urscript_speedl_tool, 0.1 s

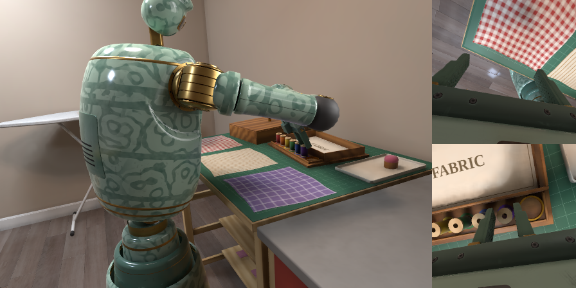R 304 321 1075, 43 90 9, 25 -2 -97, 32. L -163 216 1408, 0 100 0, 59 0 -81, 110. Base. Camera 1164, -2 26 96, 100 8 0

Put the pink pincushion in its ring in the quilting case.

speedl(in_tool([0.095, 0.055, -0.086, 0.00, 0.00, 0.00]), a=5) # right
rq_move(181) # right
speedl(in_tool([0.000, 0.000, 0.000, 0.00, 0.00, 0.00]), a=5) # left
rq_move(0) # left
set_base([0.000, 0.000, 0.00])
